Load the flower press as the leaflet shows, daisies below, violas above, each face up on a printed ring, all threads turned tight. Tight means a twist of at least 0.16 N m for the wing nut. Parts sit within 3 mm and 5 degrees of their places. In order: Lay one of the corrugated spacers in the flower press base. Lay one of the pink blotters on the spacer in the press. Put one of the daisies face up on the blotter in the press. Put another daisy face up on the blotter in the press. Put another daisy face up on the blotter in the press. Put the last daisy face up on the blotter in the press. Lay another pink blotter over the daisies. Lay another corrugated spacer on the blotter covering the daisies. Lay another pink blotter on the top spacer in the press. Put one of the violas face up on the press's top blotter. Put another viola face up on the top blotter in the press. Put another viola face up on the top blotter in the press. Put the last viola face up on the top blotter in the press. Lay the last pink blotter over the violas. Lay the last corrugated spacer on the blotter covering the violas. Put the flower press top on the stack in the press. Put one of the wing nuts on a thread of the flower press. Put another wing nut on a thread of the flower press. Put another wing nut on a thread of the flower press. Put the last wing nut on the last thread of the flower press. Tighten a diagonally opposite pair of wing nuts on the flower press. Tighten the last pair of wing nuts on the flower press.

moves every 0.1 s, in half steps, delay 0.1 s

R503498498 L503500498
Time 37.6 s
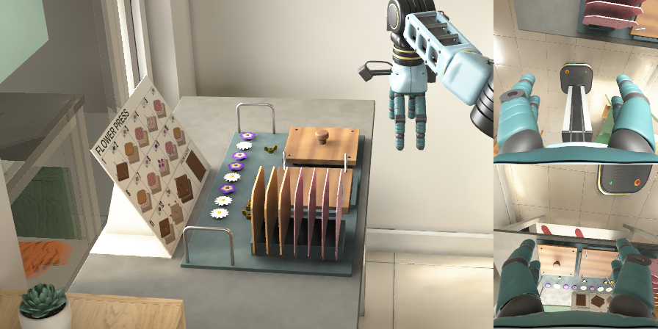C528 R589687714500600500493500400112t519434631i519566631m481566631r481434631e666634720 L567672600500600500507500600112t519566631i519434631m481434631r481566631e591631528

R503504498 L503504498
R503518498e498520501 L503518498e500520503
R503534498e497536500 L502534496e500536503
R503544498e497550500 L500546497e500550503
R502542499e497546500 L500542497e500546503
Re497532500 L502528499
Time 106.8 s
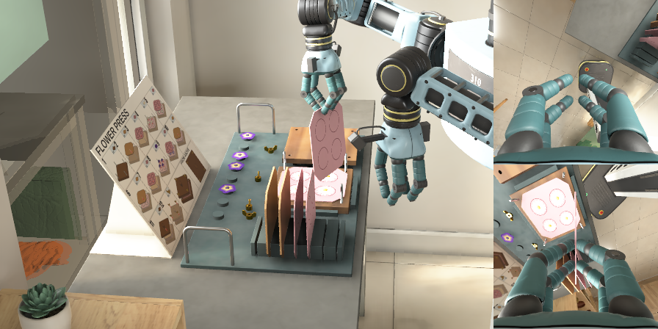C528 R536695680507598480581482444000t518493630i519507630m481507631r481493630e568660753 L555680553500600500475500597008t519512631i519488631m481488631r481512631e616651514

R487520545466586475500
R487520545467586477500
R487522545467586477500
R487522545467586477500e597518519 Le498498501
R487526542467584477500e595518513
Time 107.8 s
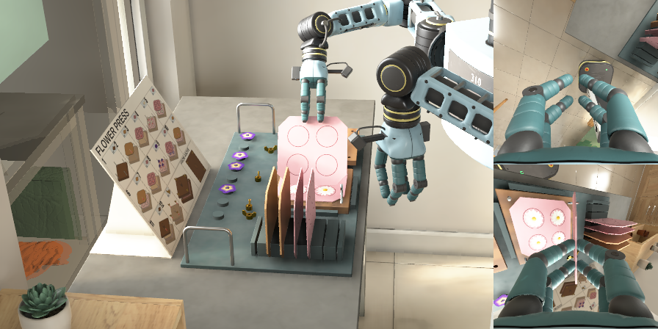C528 R530710694490579440488439422000t518493630i519507630m481507631r481493630e603667762 L555680554500600500475500597008t519512631i519488631m481488631r481512631e616650514

R502544503
R503522500
hold
hold
hold
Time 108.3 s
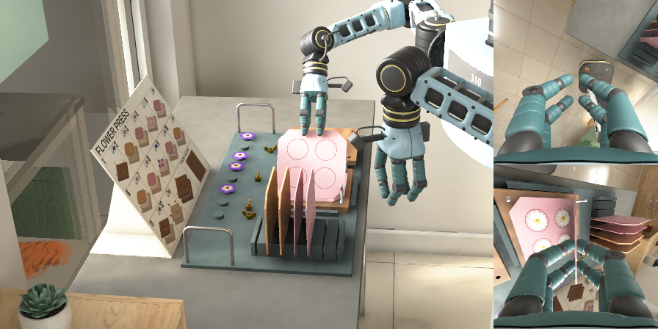C528 R530718695489579439486438423000t518493630i519507630m481507631r481493630e604666762 L555680554500600500475500597008t519512631i519488631m481488631r481512631e616650514

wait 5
Rt500502499i500496498m500496498r500504499
Rt500501500i500499500m500499500r500501500
Rt500498500i500502500m500502500r500498500
Rt500496500i500504500m500504500r500496500
Rt500491500i500509500m500510500r500491500
Rt500491500r500491500
Rr500494500
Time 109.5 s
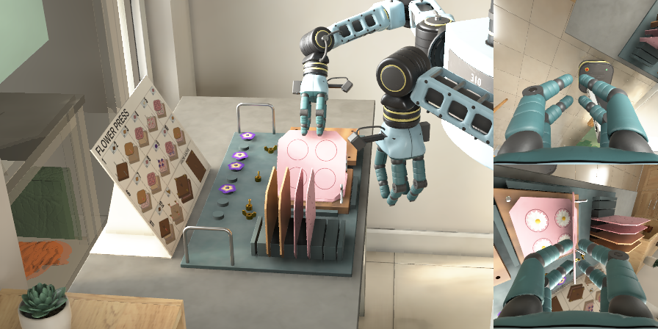C528 R530718695489579439486438423010t518487631i519513631m481513631r481487631e604666762 L555680553500600500475500597008t519512631i519488631m481488631r481512631e616650514

Rm500503500
R504506505
R506522518
R507536532e520506500
R509548541
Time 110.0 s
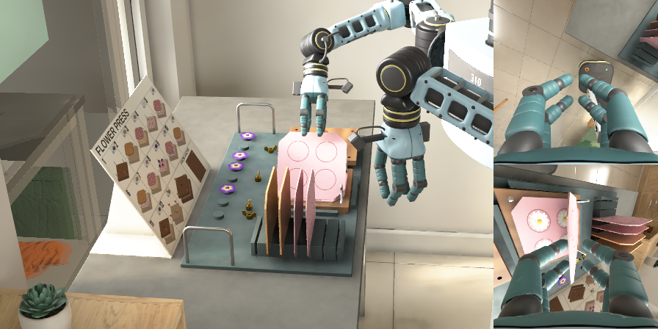C528 R530719696489579439486438423019t518482631i519517631m481518631r481483631e605666762 L555680553500600500475500597008t519512631i519488631m481488631r481512631e616650514

R510554543
R511558542
R511562537
R507564532
R506566528
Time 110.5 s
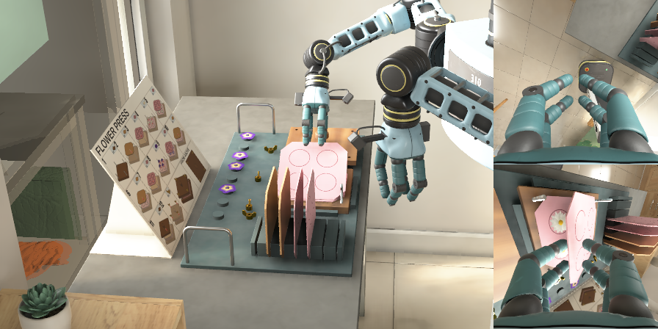C528 R532730704489578439486438423019t518482631i519517631m481518631r481483631e608667762 L555680554500600500475500597008t519512631i519488631m481488631r481512631e616650514

R505568524e490508500
R507558525
R509542531
R509528528
R506522515
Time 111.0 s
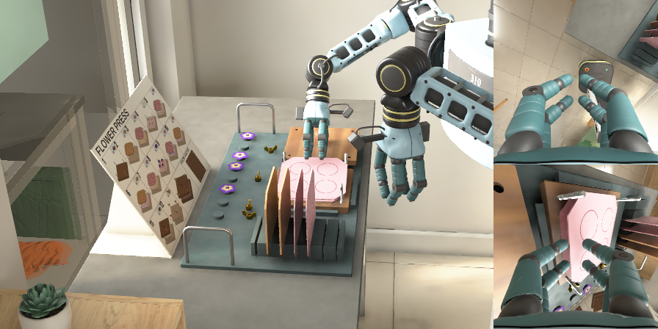C528 R533742709489578439486438423019t518482631i519517631m481518631r481483631e606668762 L555680554500600500475500597008t519512631i519488631m481488631r481512631e616650514

R503516500
R500510493
R499504488
R499500488
R502500489
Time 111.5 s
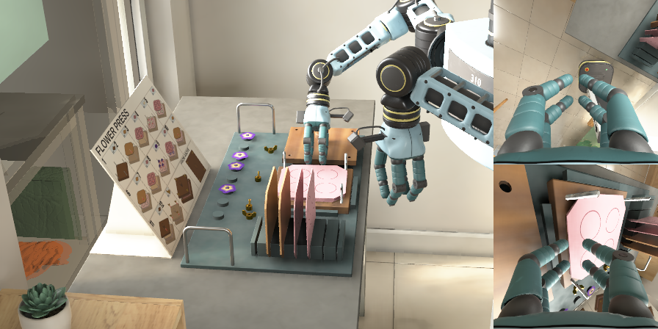C528 R533745710489579439486438423019t518482631i519517631m481518631r481483631e605668762 L555680553500600500475500597008t519512631i519488631m481488631r481512631e616650514

hold
R502498496
hold
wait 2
R502470506
R502440506501496502500t500504500i500496500m500496500r500504500
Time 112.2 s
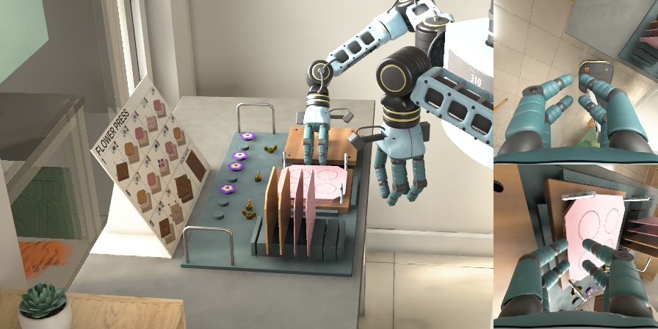C528 R533745708489579439486438423019t518482631i519517631m481518631r481483631e605668762 L555680554500600500475500597008t519512631i519488631m481488631r481512631e616650514

R492414489510476507500
R481404462520452513500t500499500i500499500m500499500r500500501
R467412437527432519500t500505498i500490497m500490496r500509497
R462424421531422521500t500499500i500499500m500499500r500501500
R459434413533418523500t500506499i500491497m500491497r500509497
